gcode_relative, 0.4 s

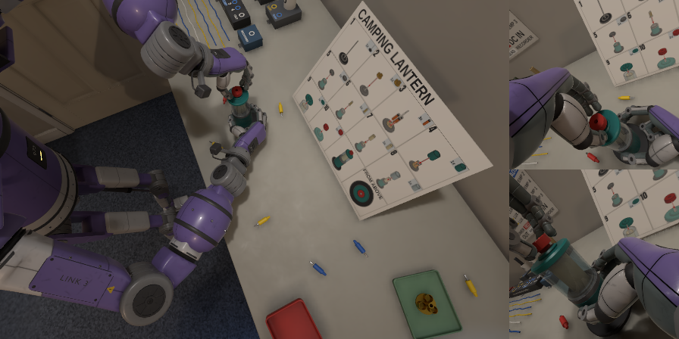R 521 -6 53, -1 95 -33, 100 1 0, 49, tips 16 14 124, 25 78 126, 6 78 126, -10 43 56. L 522 1 159, 1 1 -100, -94 -33 -1, 31, tips 15 -24 124, 24 -70 125, 7 -70 125, -10 -40 66. Base. Camera 457 -393 681, 5 32 -94, 93 -37 -8

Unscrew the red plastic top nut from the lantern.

T1 G91 G1 X0.0 Y0.0 Z0.0 A0.0 B0.0 C0.0 S34.5
T1 M100 (thumb) 0.0 -1.1 1.0
T1 M100 (middle) 0.6 1.2 0.2
T2 G91 G1 X-1.1 Y-0.3 Z0.3 A0.1 B0.5 C-46.4 S31.7
